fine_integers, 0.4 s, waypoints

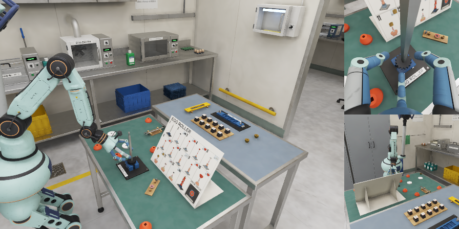R 435 -240 91, 63 -43 -65, -75 -54 -38, 63, tips 0 -39 147, 34 20 147, -35 20 147. Base. Camera 78 -1210 902, 49 73 -48, 83 -55 1
43463,-23959,9075,23950,-14929,13070,6303,0,-3887,14655,3424,1991,14662,-3475,1996,14708,0,0,0

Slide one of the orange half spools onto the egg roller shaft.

41417,-17853,10661,26118,-15527,10015,6151,0,-3959,14617,3342,1958,14723,-3375,1896,14708,-5,-2,-1
